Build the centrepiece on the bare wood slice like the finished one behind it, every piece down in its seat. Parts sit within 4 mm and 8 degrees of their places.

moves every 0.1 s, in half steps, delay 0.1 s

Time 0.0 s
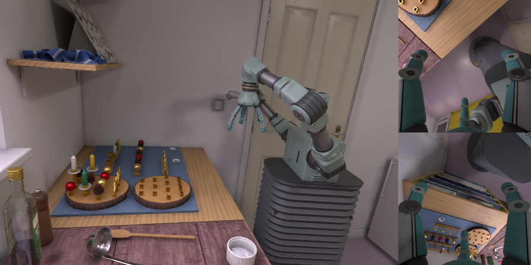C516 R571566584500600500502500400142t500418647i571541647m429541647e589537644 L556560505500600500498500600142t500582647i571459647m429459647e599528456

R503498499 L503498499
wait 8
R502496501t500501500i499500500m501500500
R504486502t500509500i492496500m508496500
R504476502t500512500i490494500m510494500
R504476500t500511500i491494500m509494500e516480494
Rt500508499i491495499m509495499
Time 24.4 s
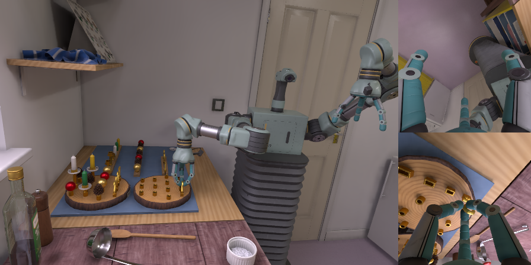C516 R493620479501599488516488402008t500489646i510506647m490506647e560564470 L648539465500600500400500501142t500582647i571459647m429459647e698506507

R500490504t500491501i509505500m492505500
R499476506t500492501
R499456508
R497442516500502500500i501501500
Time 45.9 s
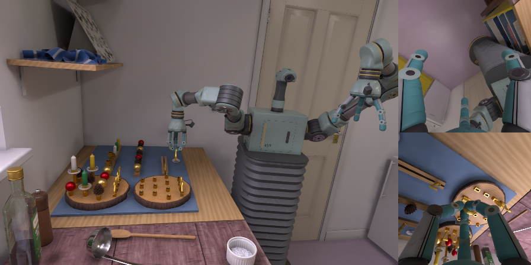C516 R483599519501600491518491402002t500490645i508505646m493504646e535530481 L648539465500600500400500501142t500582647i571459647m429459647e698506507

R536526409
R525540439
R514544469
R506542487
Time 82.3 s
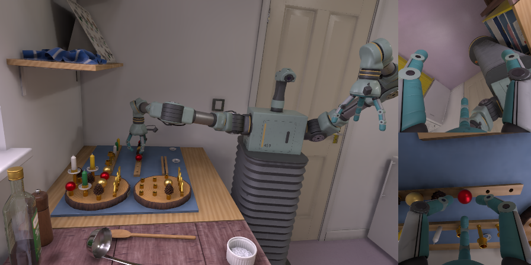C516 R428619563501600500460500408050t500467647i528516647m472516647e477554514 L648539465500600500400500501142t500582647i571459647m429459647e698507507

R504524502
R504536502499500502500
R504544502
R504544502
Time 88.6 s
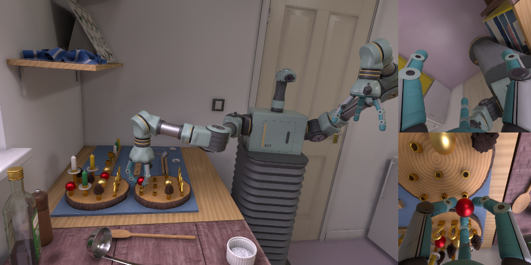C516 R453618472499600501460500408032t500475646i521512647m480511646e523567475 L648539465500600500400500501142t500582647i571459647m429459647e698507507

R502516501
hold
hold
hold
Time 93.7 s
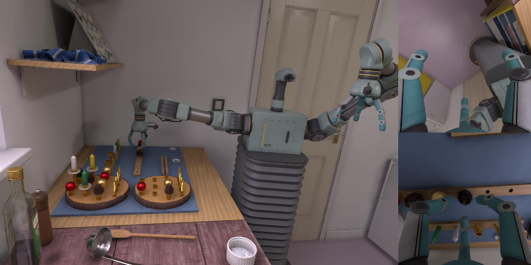C516 R425619579500600500460500408050t500467647i529517647m471516646e470552527 L648539465500600500400500501142t500582647i571459647m429459647e699507507

R504524502
R504538502
R504544502
R504544502
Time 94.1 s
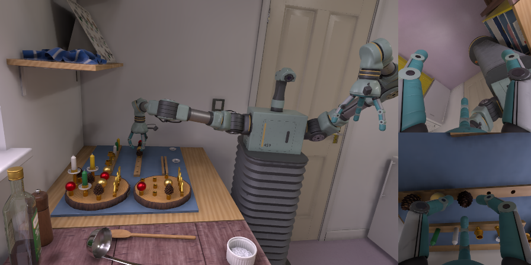C516 R425622579500600500460500408050t500467647i529517647m471516646e470554527 L648539465500600500400500501142t500582647i571459647m429459647e699506507

R502536501
R504526502
R501514503
hold
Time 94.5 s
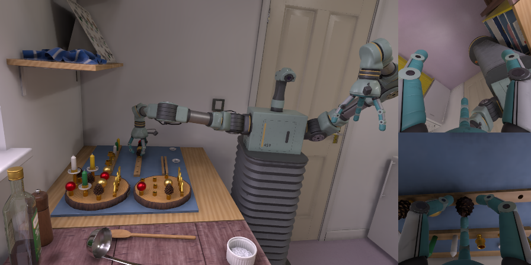C516 R425629579500600500460500408050t500467647i529517647m471516646e470556527 L648539465500600500400500501142t500582647i571459647m429459647e699507507

hold
hold
Rt500504500i496497500m504498500
Rt500505500i495497500
Rt500505500i495497500m504498500
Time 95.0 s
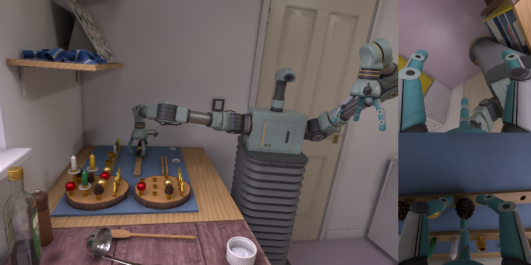C516 R425630579500600500460500408049t500468647i528516647m472516646e469557527 L648539465500600500400500501142t500582647i571459647m429459647e699507507

Rt500505500i495497500m504498500
Rt500505500i495497500m504498500
Rt500505500i495497500m504498500
Rt500500499i499500499m504498500
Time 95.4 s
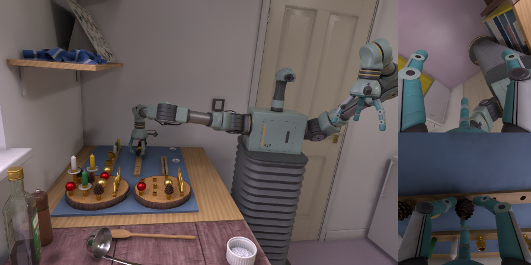C516 R425630579500600500460500408036t500475647i523513647m477513646e469557527 L648539465500600500400500501142t500582647i571459647m429459647e699507507

Rt500504498i494496497m504498498
R502498501t500512495i484491492m513492494
Rt500516494i480489490m517490491
R504496502
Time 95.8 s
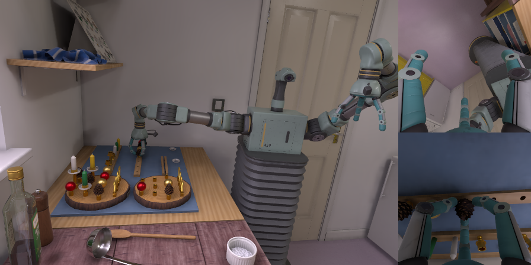C516 R425630579500600500460500408033t500476646i521512647m479512646e469557527 L648539465500600500400500501142t500582647i571459647m429459647e699507507

R504486502i482489491
R502476501t500513494
R503460499
R505448494
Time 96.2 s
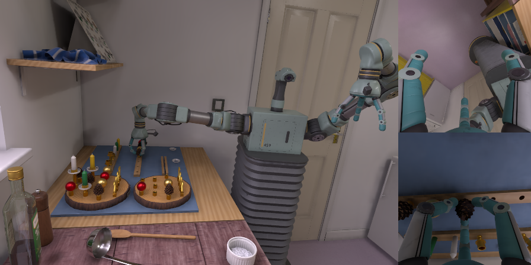C516 R426628579500600500460500408032t500477646i521512646m479512646e470556527 L648539465500600500400500501142t500582647i571459647m429459647e699507507

R515436472501500498500
R529430445
R543432414
R552438394
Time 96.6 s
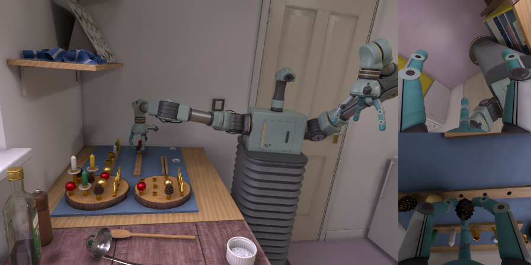C516 R427620576500600500461500408032t500477646i521512646m479512646e472552523 L648539465500600500400500501142t500582647i571459647m429459647e699507507

R556446383e579462402
R559452377
R560458376
R561462374
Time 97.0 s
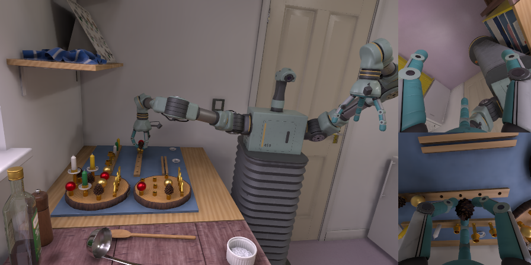C516 R435611558500600501460501408032t500477646i521512646m479512646e483546508 L648539465500600500400500501142t500582647i571459647m429459647e698507507

R561466372
R562470370
R562474370
R561476372
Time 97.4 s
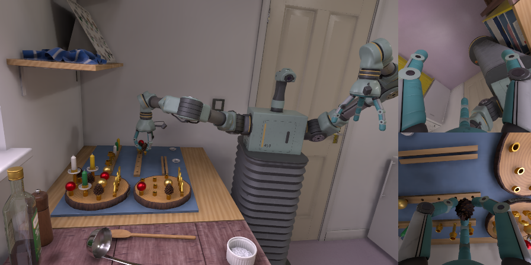C516 R443606537500600501460501408032t500477646i521512646m479512646e498544493 L648539465500600500400500501142t500582647i571459647m429459647e698507507

R561480372
R562482370e601510444
R562488370e599516450
R562492370e596520455
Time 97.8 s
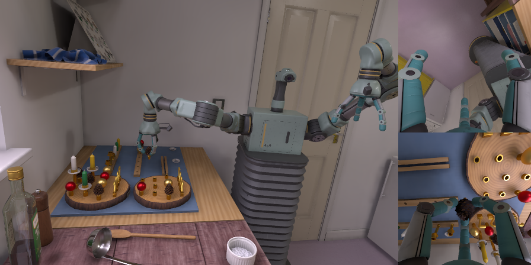C516 R452603516500600501460501408032t500477646i521512646m479512646e513546483 L648539465500600500400500501142t500582647i571459647m429459647e698507507

R560502376e590528461
R555512387e578538467
R543526414
R529538445
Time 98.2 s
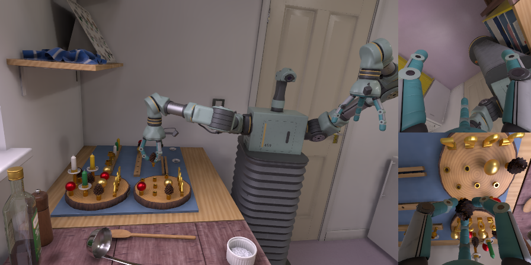C516 R461603495500600501460501408032t500477646i521512646m479512646e528549476 L648539465500600500400500501142t500582647i571459647m429459647e698506507

R514544473
R507540490
R503530499
R501520503
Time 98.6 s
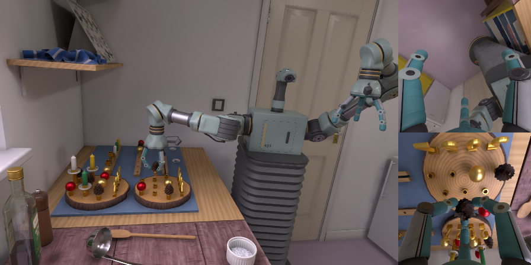C516 R464610488501600501460501408032t500477646i521512646m479512646e532556473 L648539465500600500400500501142t500582647i571459647m429459647e698506507

R501512503
hold
R501502503
hold
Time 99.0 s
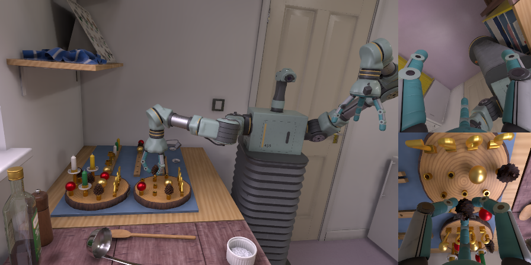C516 R464613488501600500460501408032t500477646i521512646m479512646e532559473 L648539465500600500400500501142t500582647i571459647m429459647e698506507

hold
hold
R501506503
R503516503499502502500
R503528503
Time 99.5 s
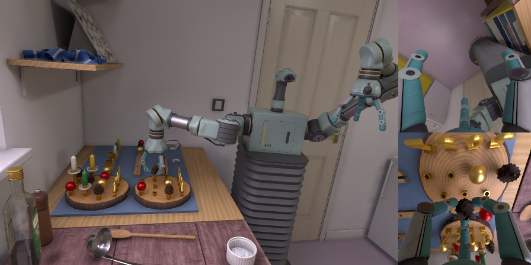C516 R464613488501600500460501408032t500477646i521512646m479512646e532559473 L648539465500600500400500501142t500582647i571459647m429459647e698507507

R504534502498500504500
R504532502
R503526503
R501516503
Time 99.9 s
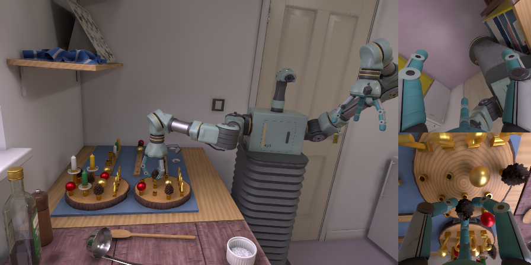C516 R464618488499600500460500408032t500477646i521512646m479512646e532565472 L648539465500600500400500501142t500582647i571459647m429459647e698507507

hold
hold
hold
hold
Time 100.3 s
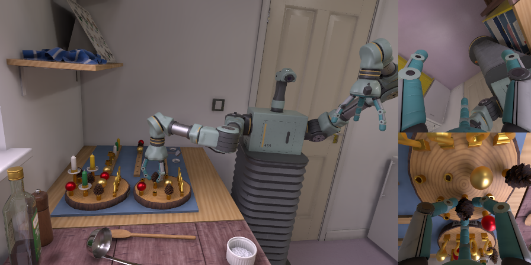C516 R464621488499600500460499408032t500477646i521512646m479512646e533567472 L648539465500600500400500501142t500582647i571459647m429459647e698506507

R501502503t500507498i491495497m508494497
R501506503t500499500i499500500m501500500
R501508503t500499500i501501500m499501500
R501508503t500498500i502501500m498501500
Rt500497499i503502499m497502499
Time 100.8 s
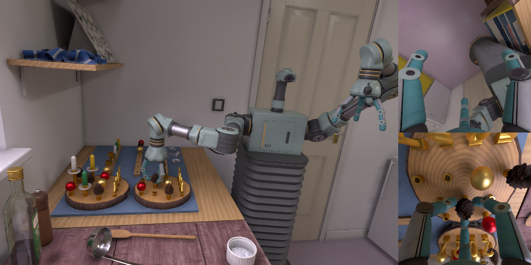C516 R464622488499600500460499408036t500475646i523513647m478513646e533568472 L648539465500600500400500501142t500582647i571459647m429459647e698507507

R501498503t500493500i506503500m494503500
R501486503i505503500m495503500
R502470501
R502448501
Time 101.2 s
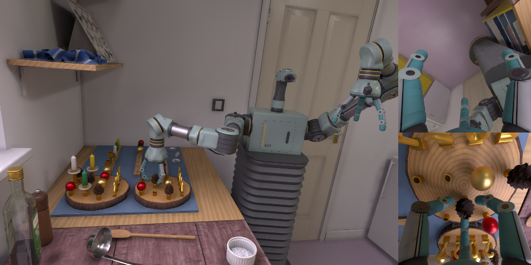C516 R464622488499600500460499408048t500468646i528516647m473516646e532568472 L648539465500600500400500501142t500582647i571459647m429459647e698507507

R502430505t500499500
R496426520
R486434542
R472446573e458438521
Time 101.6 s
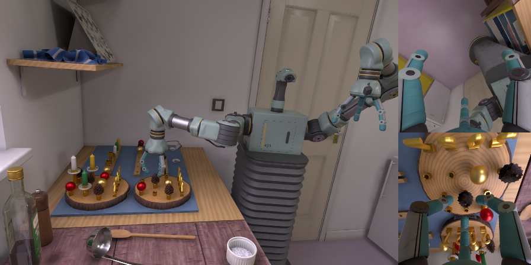C516 R464612489499600499460499408050t500467646i528516647m472517646e532561472 L648539465500600500400500501142t500582647i571459647m429459647e698506507

R459456602
R450466622
R447476634501500498500
R445482638
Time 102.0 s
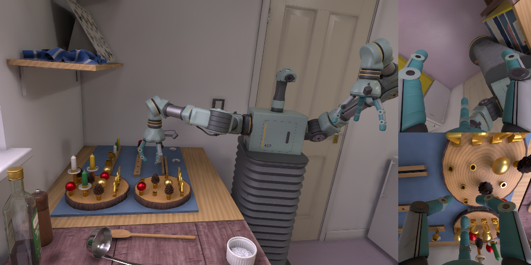C516 R458606504499600499460499408050t500467646i528516647m472517646e524551477 L648539465500600500400500501142t500582647i571459647m429459647e698506507

R445486638
R445488638
R447492638
R447494638
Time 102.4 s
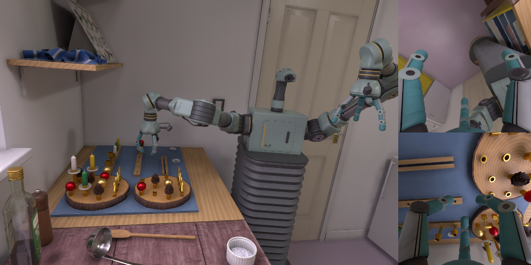C516 R449604526500600500460500408050t500467646i528516647m472517646e509545486 L648539465500600500400500501142t500582647i571459647m429459647e698507507

R446498640
R447500638e406486587
R445502639e410490594
R445506638e415494598
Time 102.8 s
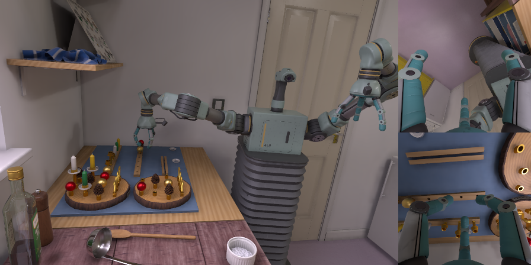C516 R441604548500600500460500408050t500467646i528516647m472517646e493542499 L648539465500600500400500501142t500582647i571459647m429459647e698507507

R447508638
R447512638
R447514638
R448522637
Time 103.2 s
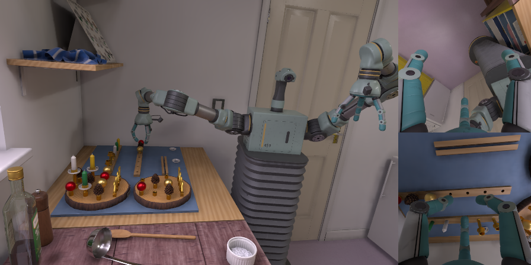C516 R432605570500600500460500408050t500467646i528516647m472517646e480541516 L648539465500600500400500501142t500582647i571459647m429459647e698507507

R448528632
R455538616500500500500
R465546594
R479546561
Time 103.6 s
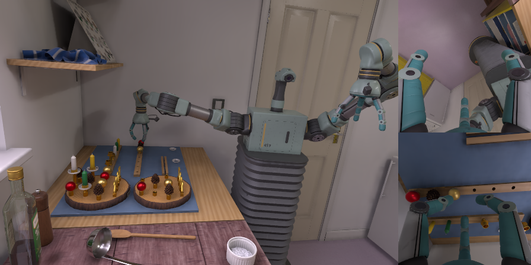C516 R425610590501600500460500408050t500467646i528516647m472517646e469547534 L648539465500600500400500501142t500582647i571459647m429459647e698507507

R490540533
R496528514
R500518504
R501510503
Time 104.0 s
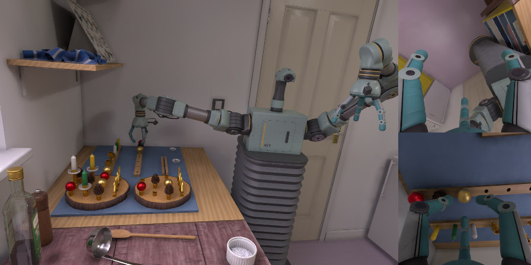C516 R422617595501600500460500408050t500467646i528516647m472517646e466552541 L648539465500600500400500501142t500582647i571459647m429459647e698507507

R503506503
hold
hold
hold
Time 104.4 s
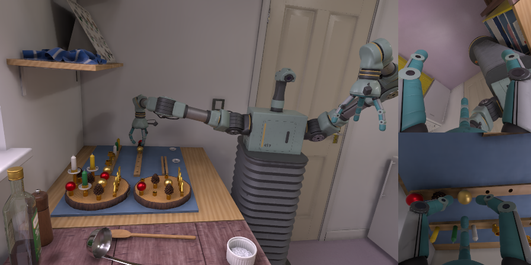C516 R422619595500600500460500408050t500467646i528516647m472517646e466553542 L648539465500600500400500501142t500582647i571459647m429459647e698507507

R502496501
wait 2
R501502503
R501510503
R504524502
R504536502502500501500
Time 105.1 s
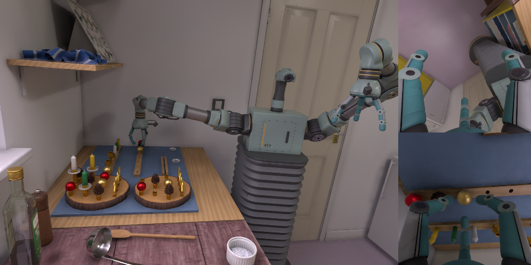C516 R422620595500600500460500408050t500467646i528516647m472517646e466553542 L648539465500600500400500501142t500582647i571459647m429459647e698507507

R504544502
R502544501
R501536503
R501526503
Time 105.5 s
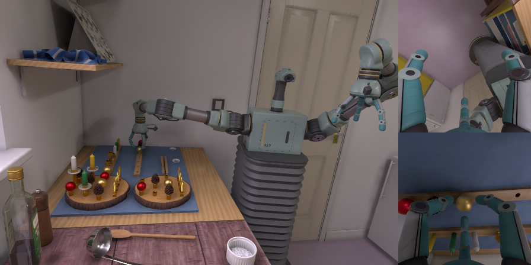C516 R423627595500600500460501408050t500467646i528516647m472517646e466555541 L648539465500600500400500501142t500582647i571459647m429459647e698507507

R503516503
hold
hold
R502498501
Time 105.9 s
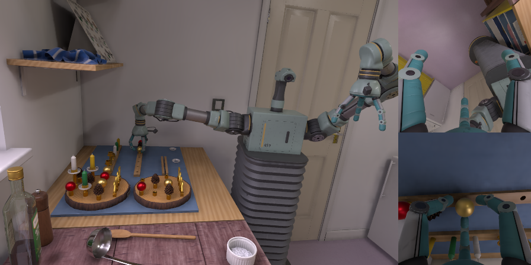C516 R423630595500600501460501408050t500467646i528516647m472517646e465556542 L648539465500600500400500501142t500582647i571459647m429459647e698507507

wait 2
Rt500504500i495497500m503498500
hold
Rt500504500m503498500
Rt500504500i495497499m503498500
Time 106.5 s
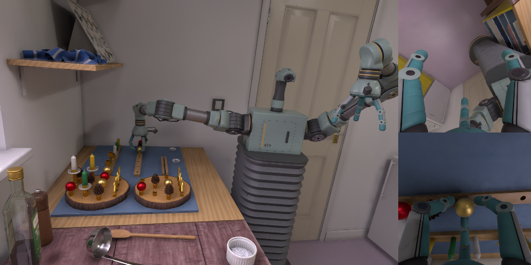C516 R422630595500600501460501408043t500471646i525514647m474515646e465556542 L648539465500600500400500501142t500582647i571459647m429459647e698507507

Rt500504500i495497499m503498500
Rt500504500i495497500m503498500
Rt500499500i501500500m503498500
Rt500499500i501500500m504498500
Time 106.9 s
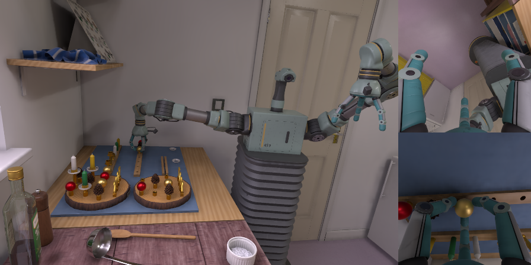C516 R423630595500600501460501408036t500474647i521512647m477513646e465556542 L648539465500600500400500501142t500582647i571459647m429459647e698507507

Rt500505498i493496497m504497498
Rt500513495i484491493m513493494
Rt500516494i481489491m516491492
hold
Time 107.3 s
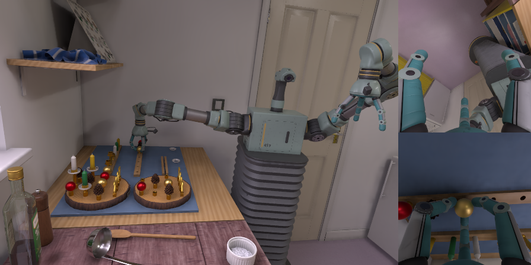C516 R422630595500600501460501408033t500475646i520512646m479512646e465556542 L648539465500600500400500501142t500582647i571459647m429459647e698507507

R503490503
R501482503t500513495
R502468501
R503454499
R513442486
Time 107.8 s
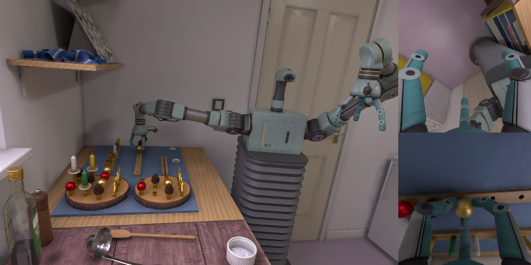C516 R422628595500600501460501408032t500475646i520512646m479512646e465556542 L648539465500600500400500501142t500582647i571459647m429459647e698507507

R527434464
R544432436
R560434415
R569440399
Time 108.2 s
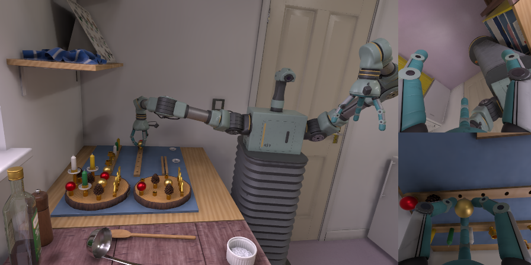C516 R425619591500600501460500408032t500475646i520512646m479512646e468551536 L648539465500600500400500501142t500582647i571459647m429459647e698507507

R575448391t500514495i482489491m517490492
R576456387498500499500t500516494i480488489m520489490
R577462385t500518492i478486487m522488488e585460393
R579464386t500519491i476486486m523487487
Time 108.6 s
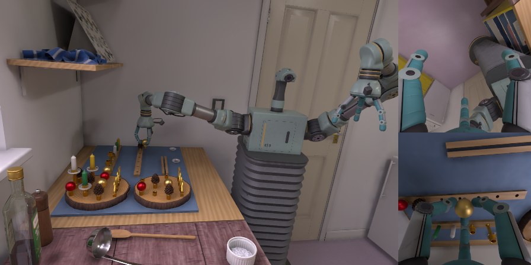C516 R436610573499600501460500408032t500475646i520512646m479512646e478543518 L648539465500600500400500501142t500582647i571459647m429459647e698507507

R580468384
R580470384t500517493i479487488m520488489
R581474383t500518492i477485486m522487487
R580478384t500513495i483489491m516491492
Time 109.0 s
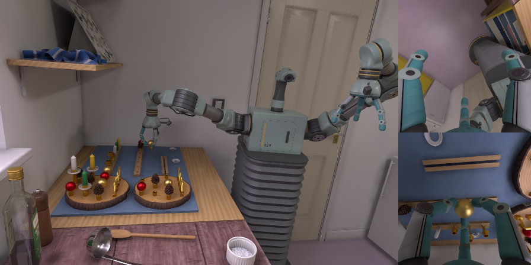C516 R447605555499600500460500408032t500476646i520512646m479512646e492538502 L648539465500600500400500501142t500582647i571459647m429459647e698506507

R580482384
R581486383
R581490383m515491493
R577496385e624520437
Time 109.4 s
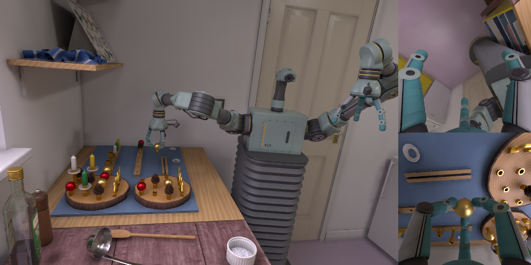C516 R459603536499600500460500408032t500475646i520512646m479512646e510538488 L648539465500600500400500501142t500582647i571459647m429459647e698506507

R574506393
R561520411
R545534439
R526544466
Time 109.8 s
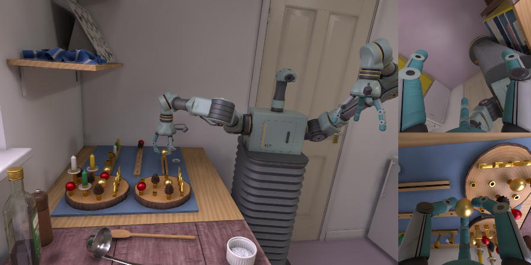C516 R470603518499600500460500408032t500475646i520512646m479512646e528542478 L648539465500600500400500501142t500582647i571459647m429459647e698506507

R510544487
R503536497
R500524500
R501514503
